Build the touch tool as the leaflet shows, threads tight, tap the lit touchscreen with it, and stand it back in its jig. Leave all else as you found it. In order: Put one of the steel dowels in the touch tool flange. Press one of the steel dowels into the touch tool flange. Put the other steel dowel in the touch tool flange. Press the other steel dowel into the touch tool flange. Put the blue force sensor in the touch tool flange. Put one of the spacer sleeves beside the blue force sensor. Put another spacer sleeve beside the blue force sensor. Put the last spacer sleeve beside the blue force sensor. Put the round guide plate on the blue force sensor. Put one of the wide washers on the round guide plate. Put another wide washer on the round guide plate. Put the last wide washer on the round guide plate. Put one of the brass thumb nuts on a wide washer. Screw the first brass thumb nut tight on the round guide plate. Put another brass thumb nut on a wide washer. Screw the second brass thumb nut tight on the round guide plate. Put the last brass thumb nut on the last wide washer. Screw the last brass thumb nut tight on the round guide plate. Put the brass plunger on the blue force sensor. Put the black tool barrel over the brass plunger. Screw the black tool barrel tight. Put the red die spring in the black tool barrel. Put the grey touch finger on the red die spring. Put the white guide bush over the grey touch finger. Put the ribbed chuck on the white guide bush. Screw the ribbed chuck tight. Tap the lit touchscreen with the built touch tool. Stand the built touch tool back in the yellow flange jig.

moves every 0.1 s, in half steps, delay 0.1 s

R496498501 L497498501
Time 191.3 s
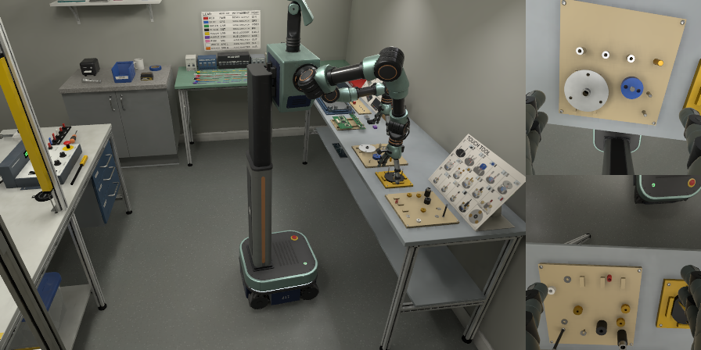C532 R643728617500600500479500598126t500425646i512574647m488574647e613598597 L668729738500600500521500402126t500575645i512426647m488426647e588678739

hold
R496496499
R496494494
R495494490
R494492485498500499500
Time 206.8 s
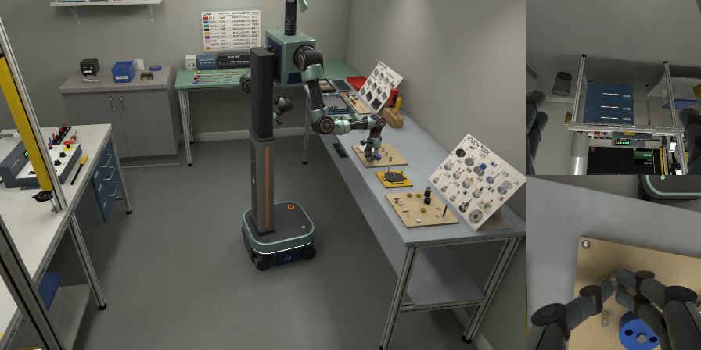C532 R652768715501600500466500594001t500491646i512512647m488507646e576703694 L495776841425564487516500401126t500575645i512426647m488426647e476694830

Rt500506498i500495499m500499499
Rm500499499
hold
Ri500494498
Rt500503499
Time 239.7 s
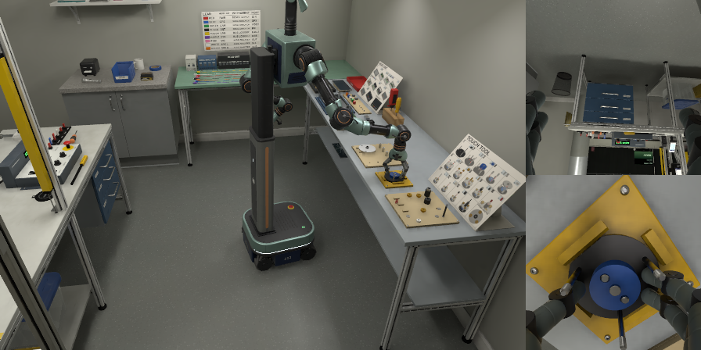C532 R672765673501600499587498451055t500464646i512536647m488535647e594688679 L496776841425564487516500401126t500575645i512426647m488426647e476694830

R497458501
R497442501
R499442510t500508500i500491500m500492500
R500458530t500512500i500488500m500488500
R504476561t500512500i500488500m500488500
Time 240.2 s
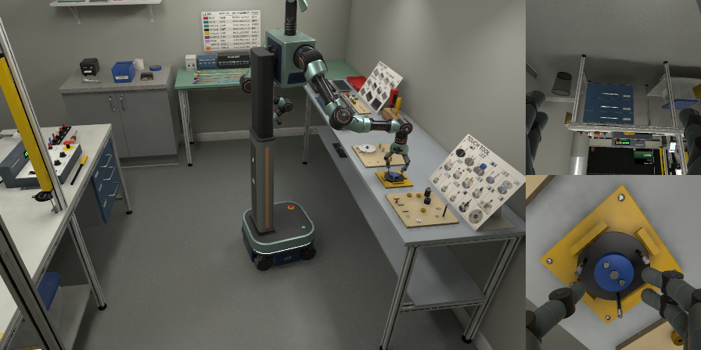C532 R673754675502600499587498451048t500467646i512532647m488532647e593686674 L495776841425564487516500401126t500575645i512426647m488426647e476694830

R510490594501502498500t500502500i500499500m500499500
R513498621499502497500t500506499i500495499m500496499
R514502636t500504500i500496500m500496500
R515508641499500497500t500505499i500496499m500496499
R515512641499502497500t500509497i500492498m500492498
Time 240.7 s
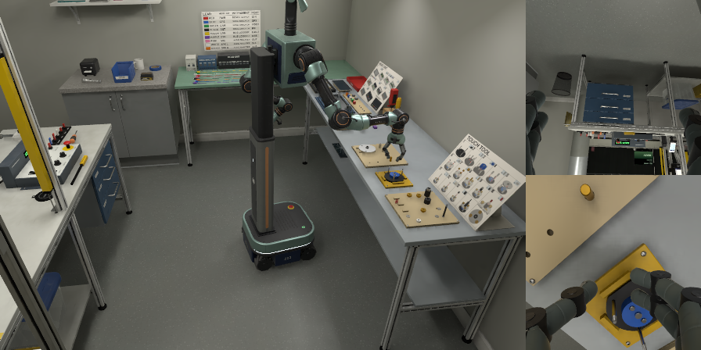C532 R675753701503600498587497450028t500478645i512522647m488523646e596696693 L496776841425564487516500401126t500575645i512426647m488426647e476694830

R513516627499502497500t500501500i500499500m500499500
R511516610t500506498i500495499m500496499
R507518585499500497500t500496502i500501501m500501501
R503516558i500501501
R502514537t500496502
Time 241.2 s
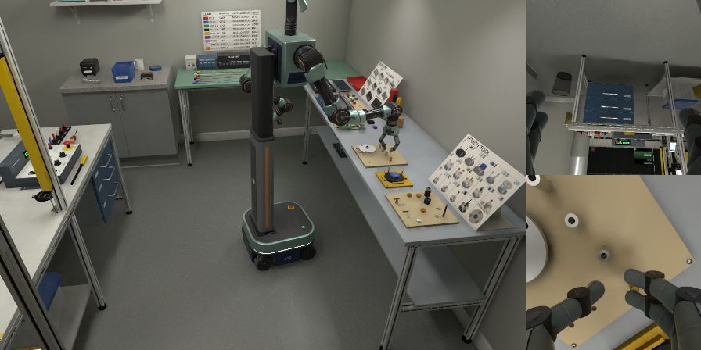C532 R679758731505600497586494449022t500480645i512519646m488519646e598699715 L496776841425564487516500401126t500575645i512426647m488426647e476694830

R500510517
R499506508
hold
R497500501
hold
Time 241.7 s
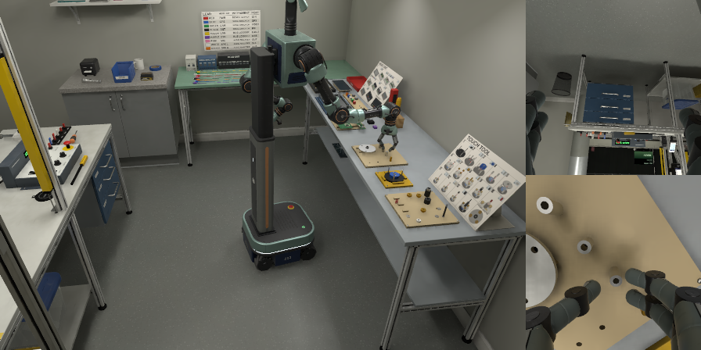C532 R679760734505600497586494449024t500479646i512520647m488520646e599699718 L496776841425564487516500401126t500575645i512426647m488426647e476694830

hold
hold
hold
R499498497
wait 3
R500510500501500498500
R501520498
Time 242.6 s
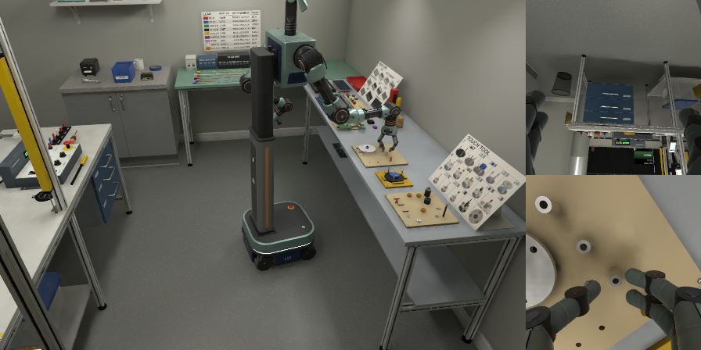C532 R679760733505600497586494449024t500479646i512520647m488520646e599699718 L496776841425564487516500401126t500575645i512426647m488426647e476694830

R499524497
R498518499
R498510499
R498502499
hold
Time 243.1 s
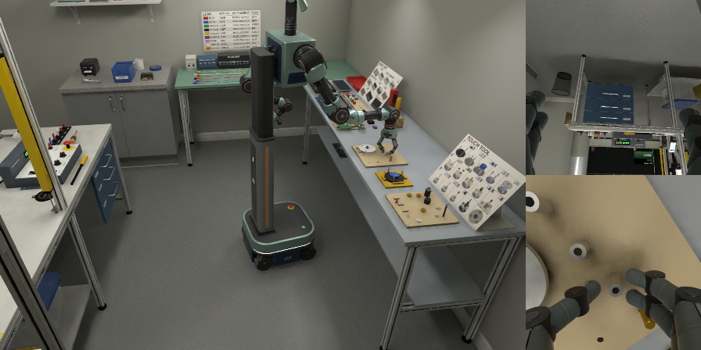C532 R679765733505600497586494449024t500479646i512520647m488520646e599699718 L496776841425564487516500401126t500575645i512426647m488426647e476694830

Rt500505500i500496500m500497501
Rt500506500i500495500m500496501
Rt500506500i500495500m500496500
Rt500506500i500495500m500494500
Rt500506500i500495500m500494500
Rt500506500i500495500m500495500
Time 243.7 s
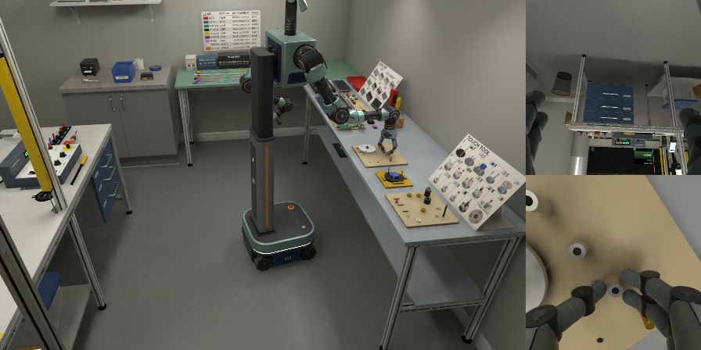C532 R679765733506600497586494449011t500486646i512514647m488515647e599699718 L496776841425564487516500401126t500575645i512426647m488426647e476694830

Rt500506500i500494500m500494500
Rt500500499i500494500m500494500
Rt500504498i500498499m500497499
Rt500507496i500496497m500496497
Rt500512495i500495497m500495497
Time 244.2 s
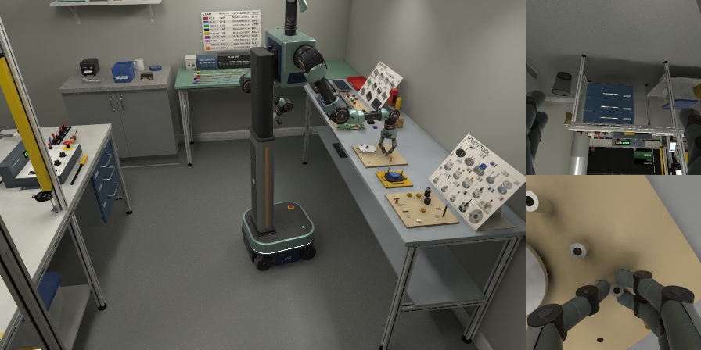C532 R679765733506600497586494449004t500489646i512510647m488510647e599699718 L496776841425564487516500401126t500575645i512426647m488426647e476694830

Rt500510496
Ri500494497
Ri500493497
hold
hold
R498484499
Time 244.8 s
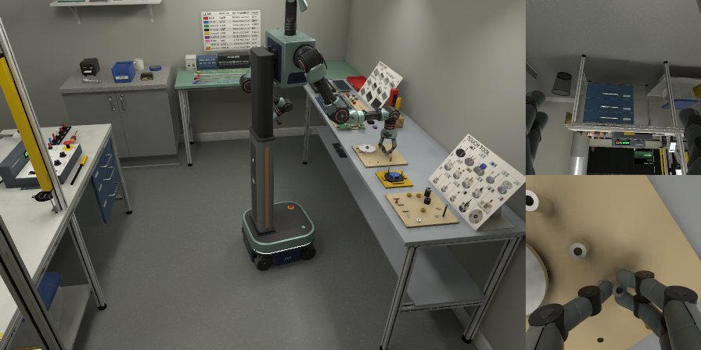C532 R679765733505600497586494449001t500491645i512510647m488509646e599699718 L496776841425564487516500401126t500575645i512426647m488426647e476694830

R499472497500502500500
R499464485500504500500
R500464464500506500500
R501464430498512499500
R502464401499518497500
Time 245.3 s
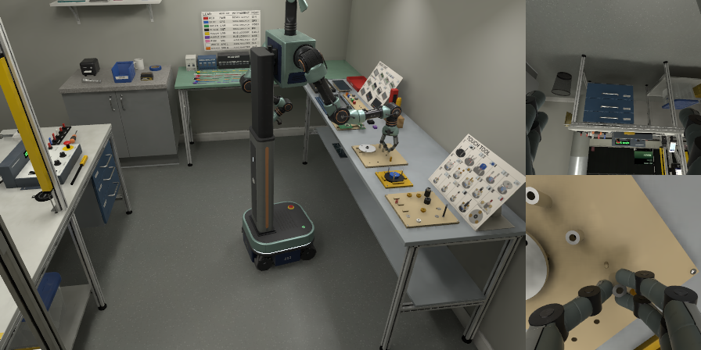C532 R680756724506600496582493444001t500492645i512510647m488509646e599699712 L496777841425564487516499401126t500575645i512426647m488426647e476694830

R502464378499522497500
R503464370499524497500
R504470366498524499500
R504474372498524499500
R502480384498522499500
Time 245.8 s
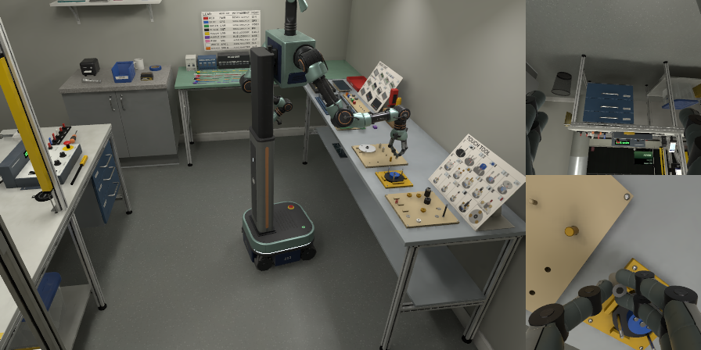C532 R681749694506600494570491429001t500492645i512510647m488509646e599692689 L496776841425564487516500401126t500575645i512426647m488426647e476694830

R502486401499518497500
R502494427499514497500
R500500451500508500500
R499504472500504500500
R499504485498502499500
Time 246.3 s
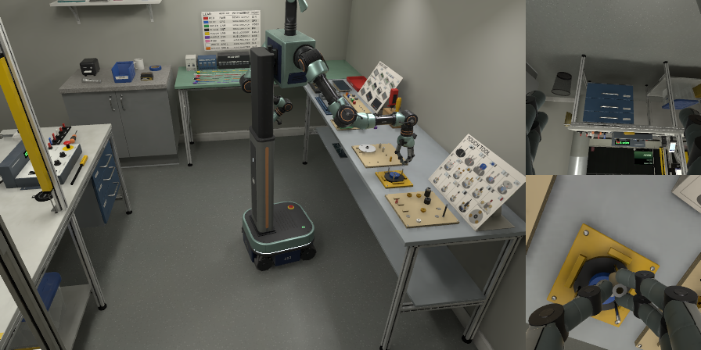C532 R682749676506600493562491422001t500492645i512510647m488509646e599686680 L496776841425564487516500401126t500575645i512426647m488426647e476694830

R498502495498502499500
hold
hold
Rt500507497i500492497m500497499
hold
R497498503
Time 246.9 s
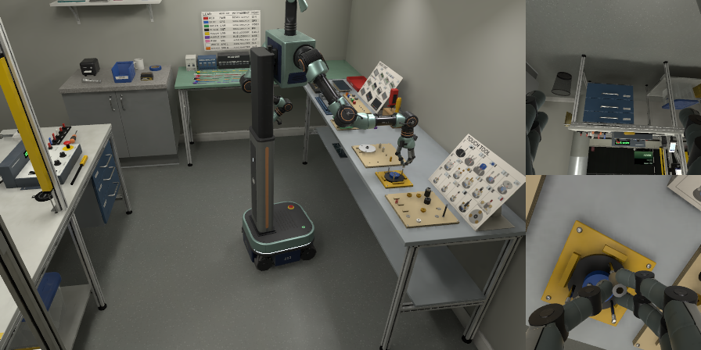C532 R682749675506599492561490422001t500492645i512510647m488509646e599686680 L496776841425564487516500401126t500575645i512426647m488426647e476694830

hold
R497498503
hold
hold
R496504501496500494500
R493508502493500491500
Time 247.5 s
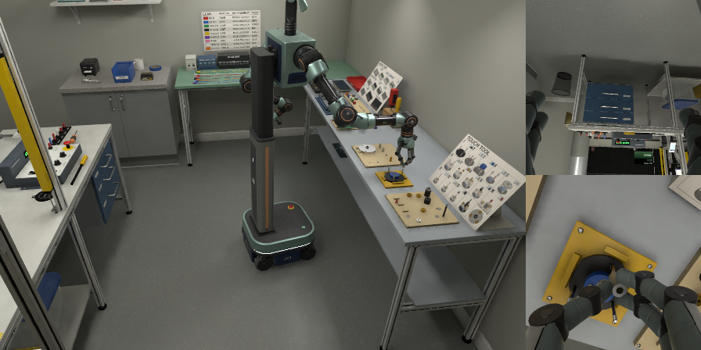C532 R682749675507599492561490422001t500492645i512510647m488509646e598686680 L496776841425564487516500401126t500575645i512426647m488426647e476694830

R493506502494498494500
R496504501
R500506500
R500512500
R499522502
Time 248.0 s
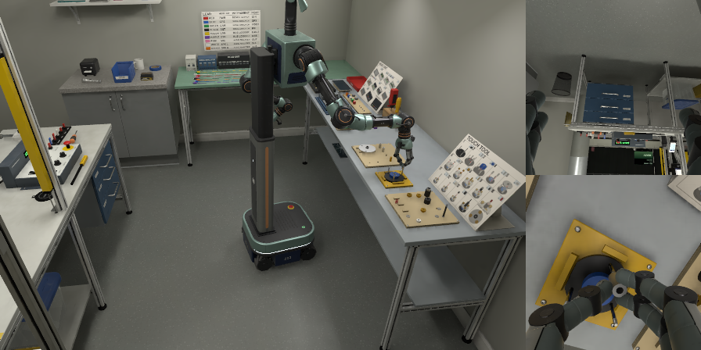C532 R682752675510599489561485423001t500492645i512510647m488509646e597688680 L496776841425564487516500401126t500575645i512426647m488426647e476694830

R497534501
R497542501
R497540501
R497528501
R497516501i500491496
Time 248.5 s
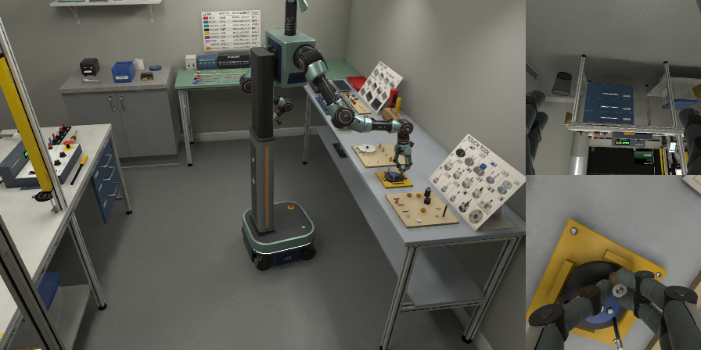C532 R682762675510599489561485423001t500492645i512510647m488509646e598690684 L496776841425564487516500401126t500575645i512426647m488426647e476694830

R498506499
hold
hold
Rt500504498i500494497m500499499
hold
hold
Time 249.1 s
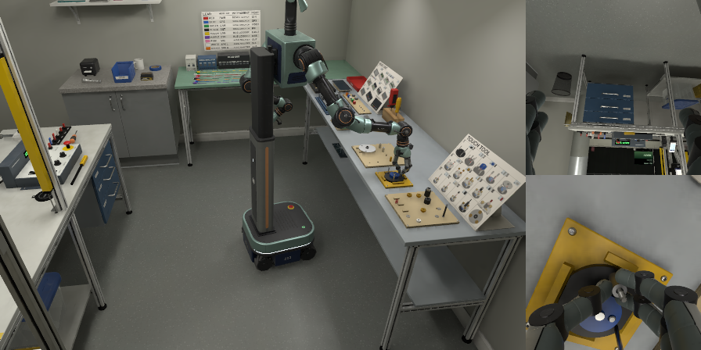C532 R682763675510599489561485423002t500491645i512510646m488509646e598690684 L496776841425564487516500401126t500575645i512426647m488426647e476694830

Rt500502499i500497499m500499500
Rt500501500i500500501m500500501
Rt500499500i500501500m500501500
Rt500497500i500502500m500503500
Rt500496500i500504500m500504500
Rt500493500i500506500m500507500
Ri500507500m500508500
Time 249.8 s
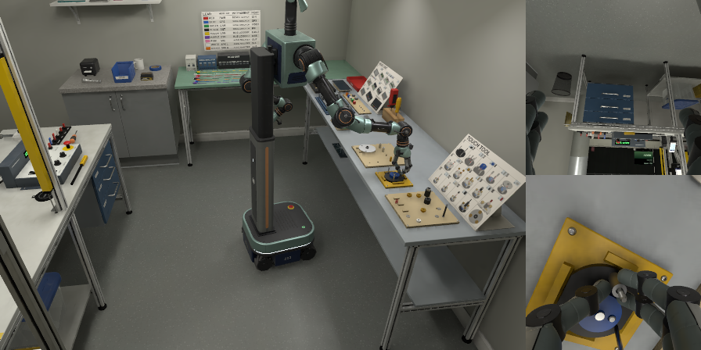C532 R682763675510599489561485423008t500487645i512514647m488512646e598690684 L496776841425564487516500401126t500575645i512426647m488426647e476694830

Ri500504500m500505500
Rt500498500i500501500m500502500
Ri500499500
R497488501
R497474501i500499500
R497460501t500497500i500502500m500502500
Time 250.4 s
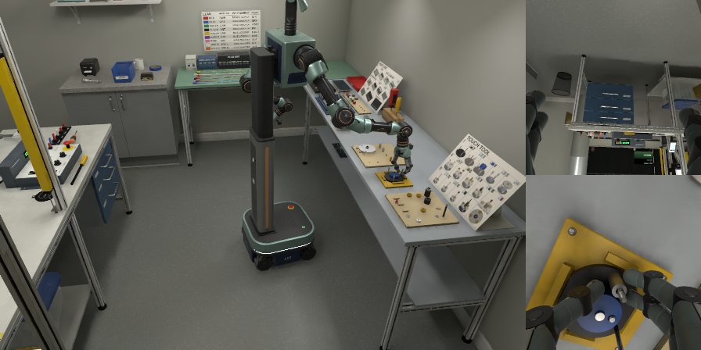C532 R682762675510599489561485423018t500482645i512518646m488518646e597690683 L496776841425564487516500401126t500575645i512426647m488426647e476694830

R496454505
R495458526500492500500t500497500
R495470558502480501500
R493484593503468503500
R493492625502458505500
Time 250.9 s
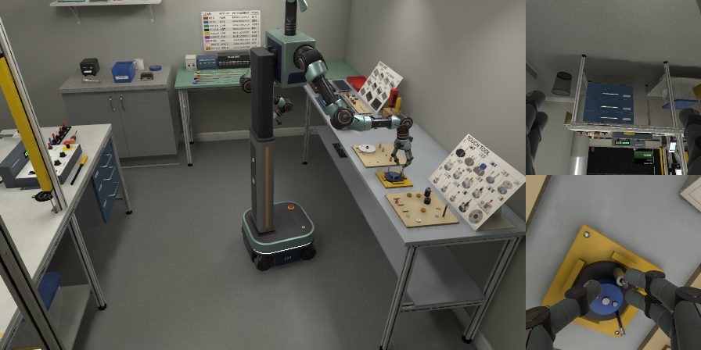C532 R681753683511599490568485428023t500479645i512520647m488519646e595691684 L496776840425564487516500401126t500575645i512426647m488426647e476694830

R492498641502454505500
R493504643502452505500
R491508643502452505500
R491512643502450505500
R493512631501454504500
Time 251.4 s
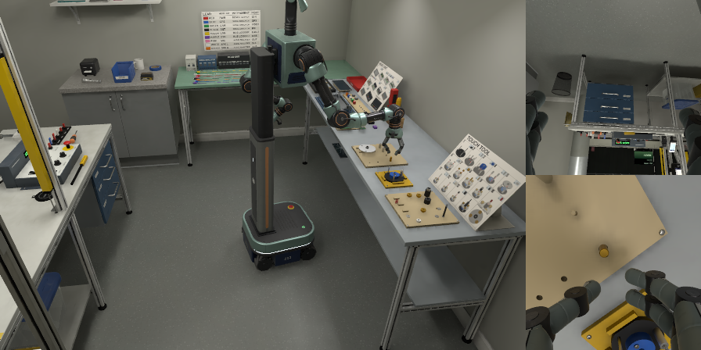C532 R679754719509600497592490462024t500479645i512520647m488519646e596699707 L496776841425564487516500401126t500575645i512426647m488426647e476694830

R493516618501460504500
R495514589501470504500
R495514564499478502500
R495512539500486500500
R495512521500492500500
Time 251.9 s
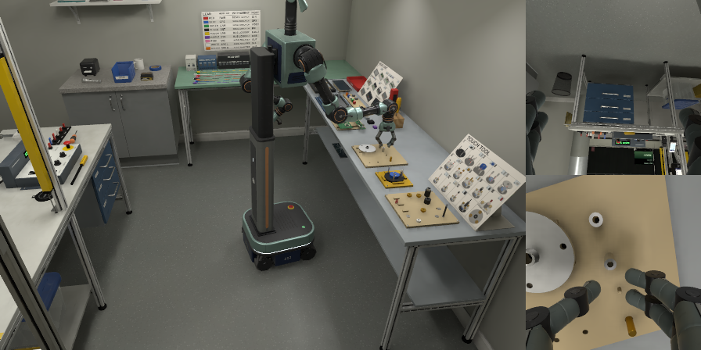C532 R678759744507600499599493491024t500479645i512520647m488519646e597700724 L496777841425564487516500401126t500575645i512426647m488426647e476694830

R497506509
R499502502
hold
hold
hold
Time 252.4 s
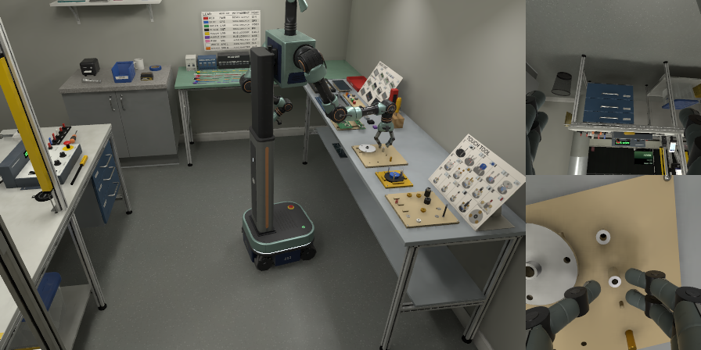C532 R678760746506600499600494493024t500479645i512520647m488519646e597700725 L496776841425564487516500401126t500575645i512426647m488426647e476694830

hold
hold
R497498497
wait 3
R498510499502498501500
R500522500
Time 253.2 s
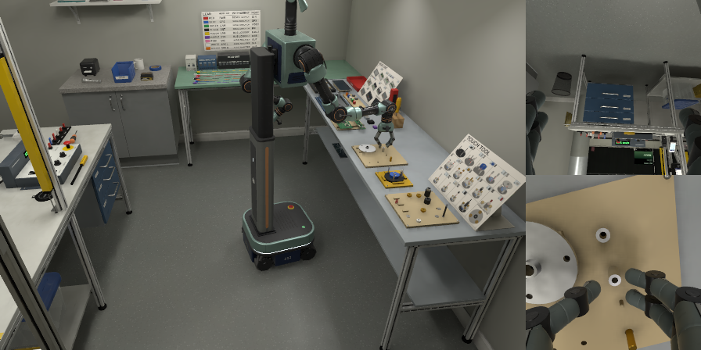C532 R678760745506600499600494493024t500479645i512520647m488519646e597700725 L496776841425564487516500401126t500575645i512426647m488426647e476694830

R500524500
R497518501
R497510501
hold
R498498499
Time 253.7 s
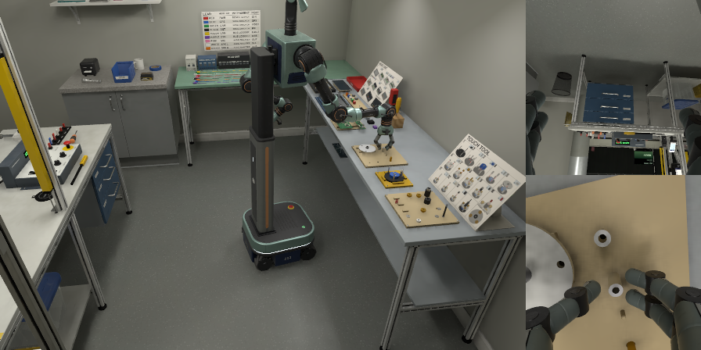C532 R678765746506600500600494494024t500479645i512520647m488519646e598699725 L496776841425564487516500401126t500575645i512426647m488426647e476694830

Rt500504500i500496500m500497500
Rt500505500i500495500m500496500
hold
Rt500505500i500495500m500496500
Rt500505500i500495500m500496500
Ri500495500m500496500
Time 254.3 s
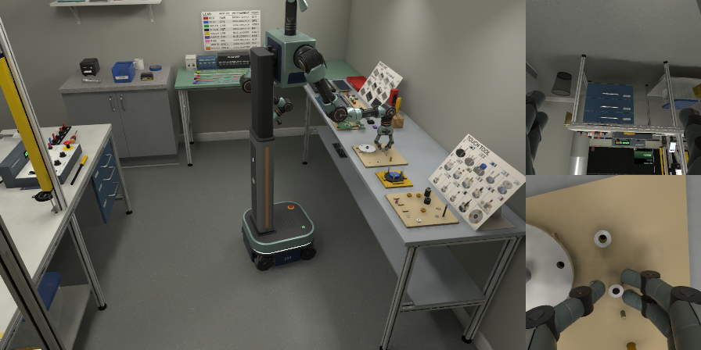C532 R678765745506600500600494494013t500485645i512514647m488515646e598699725 L496776841425564487516500401126t500575645i512426647m488426647e476694830

Rt500505500i500495500m500496500
Rt500505500i500495500m500496500
Rt500502500i500495500m500496500
Ri500499499m500499500
Rt500504498i500497498m500498499
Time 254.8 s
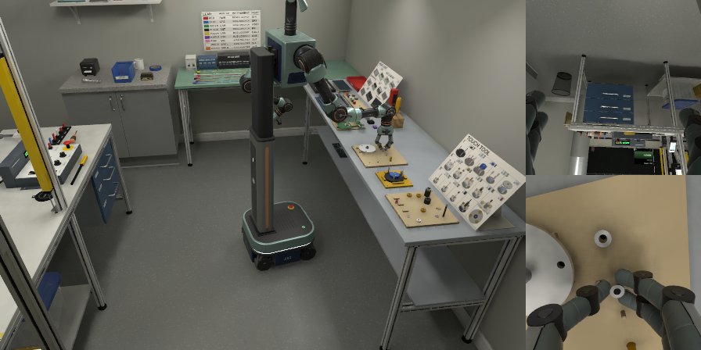C532 R678765745506600500600494494004t500488646i512508647m488511647e598699725 L496776841425564487516500401126t500575645i512426647m488426647e476694830

Rt500508496i500496497m500496498
Rt500509496i500494498m500494498
Ri500495498m500494497
Rt500505498i500498500m500495498
hold
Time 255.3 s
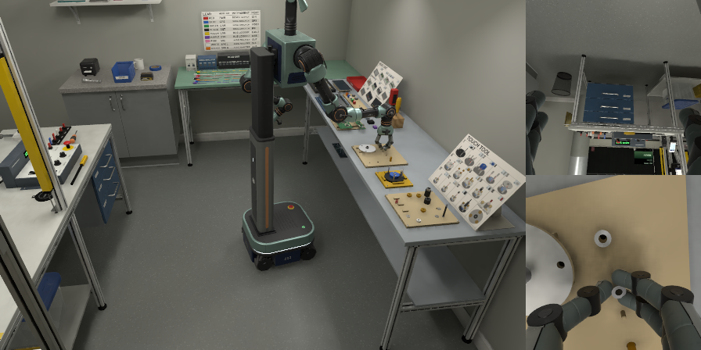C532 R678765745506600500600494494001t500491645i512506645m488511646e598699725 L496776841425564487516500401126t500575645i512426647m488426647e476694830

hold
R498484499
R498470495
R495464479500492500500
R490464454500484500500
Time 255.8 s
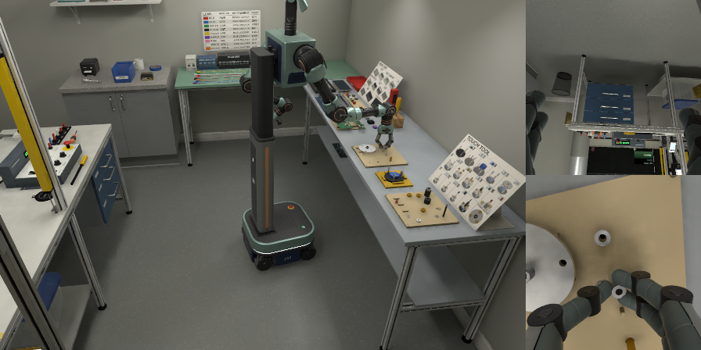C532 R678762745506600500600494494001t500491645i512507646m488511646e597700723 L496776841425564487516500401126t500575645i512426647m488426647e476694830

R482464418501470498500
R477462384501460498500
R472466366501452498500m500494497
R473468357501448498500t500506498i500497499m500493497
R471472357500446500500t500507497m500492497
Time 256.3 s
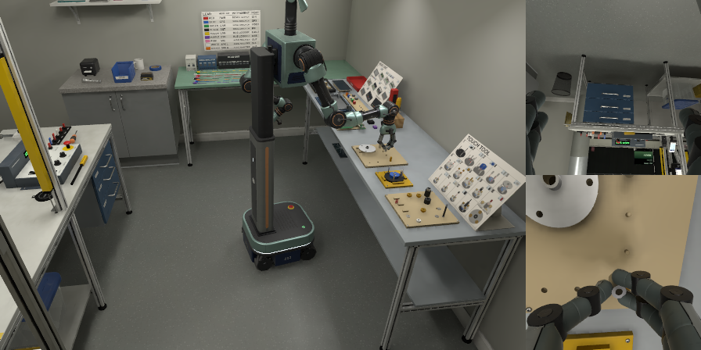C532 R673753719508600502596492527001t500491645i512507646m488511646e591699695 L496776841425564487516500401126t500575645i512426647m488426647e476694830

R472476361500448500500m500493497
R474482374501454498500t500506498i500498499m500493498
R478488393503462499500t500505498i500499499m500494498
R482494418500470500500
R488498443500478500500t500504498
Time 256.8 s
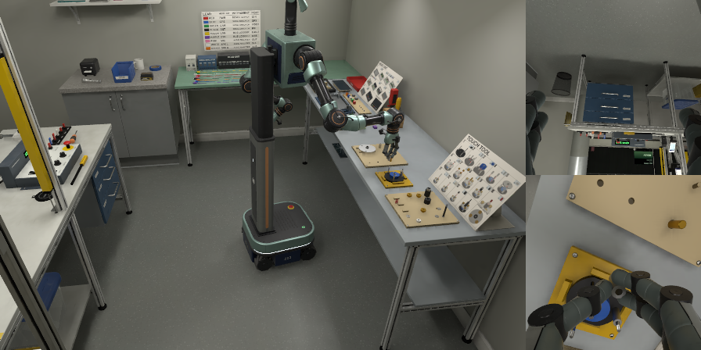C532 R667748685507600506576491565001t500491645i512507646m488511646e585684667 L495776840425564487516500401126t500575645i512426647m488426647e476694830

R493504470500488500500i500499500
R496506482500494500500
hold
hold
R497498501
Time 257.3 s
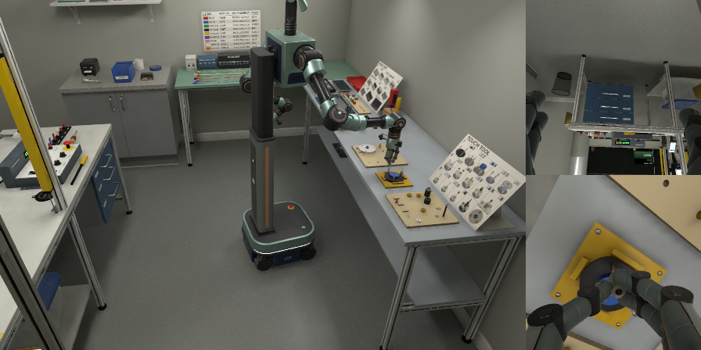C532 R666750680506600507572491569001t500491645i512507646m488511646e584681664 L496776841425564487516500401126t500575645i512426647m488426647e476694830

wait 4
R499498504
hold
hold
hold
R497504501501498496500
R498508499503498492500
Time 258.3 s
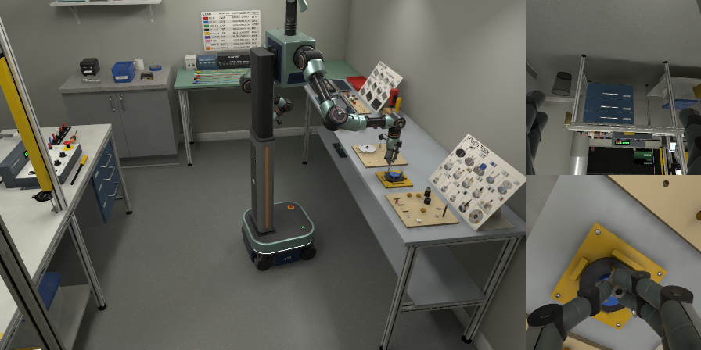C532 R666750681507600507571490569001t500491645i512507646m488511646e584682664 L496776841425564487516500401126t500575645i512426647m488426647e476694830

R498512499
R498514499
R497526501
R499536502
R499542502
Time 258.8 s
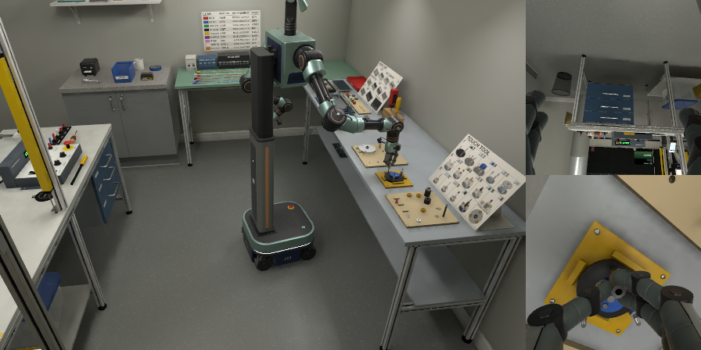C532 R666756680509599508571488570001t500491645i512507646m488511646e583684666 L495776841425565487516500401126t500575645i512426647m488426647e476694830

R499540502
R497530501
R499516502
R500504500
hold
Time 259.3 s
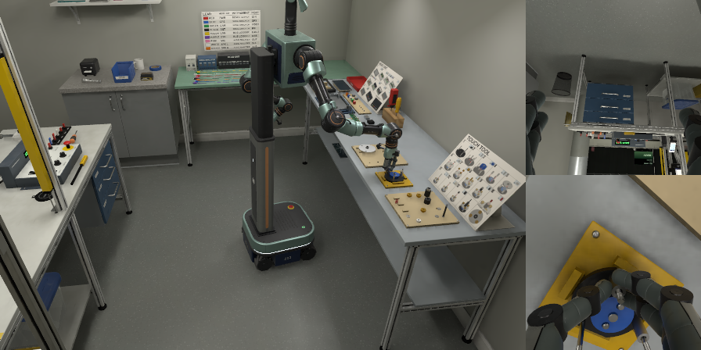C532 R666763680509599508571488570001t500491645i512507646m488511646e583687670 L495776841425565487516500401126t500575645i512426647m488426647e476694830

Rt500505498m500493497
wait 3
Rt500502499m500497499
Rt500499500i500499500m500500501
Rt500498500i500502500m500501500
Rt500497500i500503500m500503500
Rt500496500i500505500m500504499
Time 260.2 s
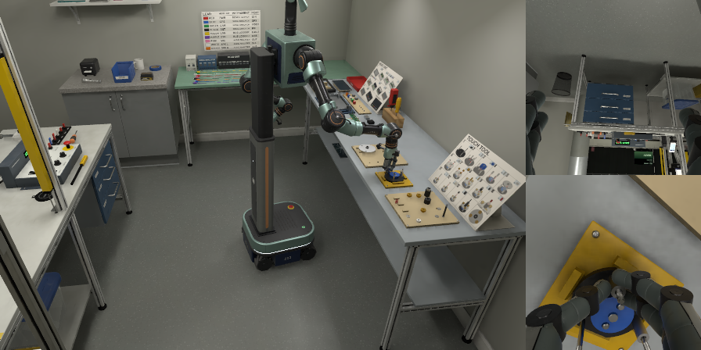C532 R666763680509599508571488570004t500489645i512507646m488512646e583687670 L495776841425565487516500401126t500575645i512426647m488426647e476694830

Rt500494500i500510500m500506500
Ri500510500m500507500
Rm500503500
Ri500503500m500500501
Ri500500501
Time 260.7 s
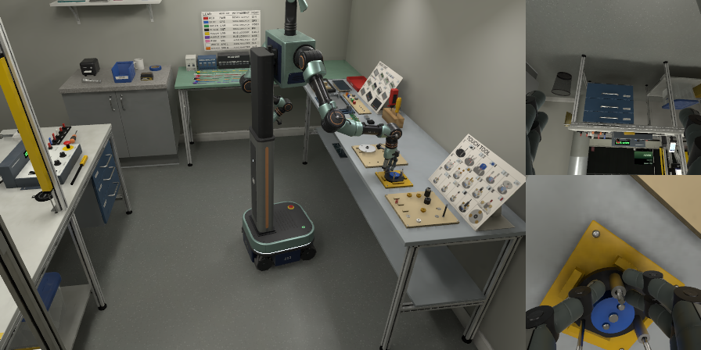C532 R666763680509599508571488570018t500483645i512518646m488518647e583688670 L496776841425564487516500401126t500575645i512426647m488426647e476694830

R497490501t500499500m500498500
R497478501
R499464504t500496500i500502500m500502499
R500458506m500503500
R500462523500508500500
R506472551500520500500
